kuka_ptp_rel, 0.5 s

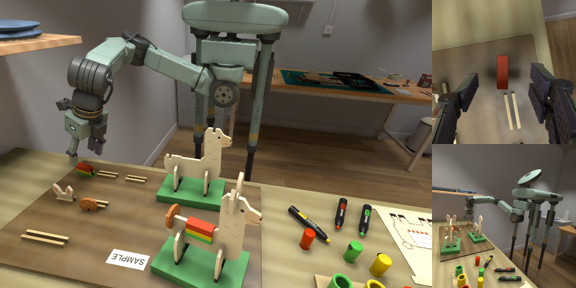R joints 82 112 -88 103 -87 97 118, 645 -314 890, -5 -37 -93, -99 12 0, 62. Torso joints 570. Base. Camera 1071 147 1251, -84 -17 -51, -22 97 5

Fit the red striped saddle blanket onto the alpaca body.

PTP_REL {A1 0.12, A2 -0.35, A3 -1.11, A4 0.11, A5 -1.34, A6 -0.61, A7 -0.14}
